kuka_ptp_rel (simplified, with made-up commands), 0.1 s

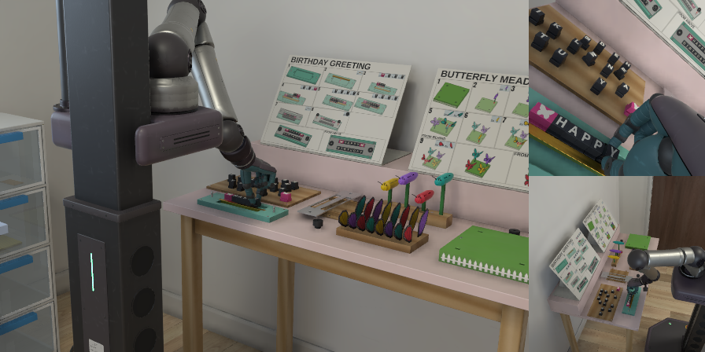R joints -35 77 -28 132 -2 -65 40, 402 12 36, 12 1 -99, 99 -1 12, 3, tips 15 33 124, 16 58 125, 6 46 63, -10 43 56, -22 42 51. Torso joints 770. Base. Camera -1005 -1055 589, 77 57 -27, 60 -80 2

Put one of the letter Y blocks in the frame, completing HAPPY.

PTP_REL {A1 0.52, A2 -0.97, A3 -0.17, A4 -0.64, A5 -2.12, A6 2.43, A7 0.57}
GRIP(0.1)
